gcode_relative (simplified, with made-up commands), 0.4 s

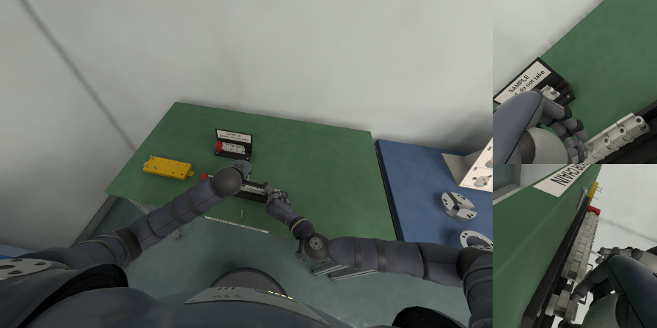R 439 -70 48, 95 -2 -32, 4 100 4, 12, tips 15 27 124, 15 63 126, 6 45 63, -10 43 57, -22 42 51. L 459 56 83, 7 1 -100, -99 12 -7, 0, tips 15 -40 124, 24 -57 126, 6 -53 126, -10 -41 61, -21 -40 55. Base. Head 7 54. Camera 123 8 651, 59 7 -81, 12 -99 0

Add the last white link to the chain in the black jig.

T1 G91 G1 X-1.2 Y0.4 Z0.3 A-0.7 B2.5 C2.5 S19.4
T1 M100 (thumb) -0.4 -9.5 0.3
T1 M100 (index) -0.2 9.0 0.3
T1 M100 (ring) 0.2 -0.1 1.1
T2 G91 G1 X0.2 Y-0.1 Z-3.1
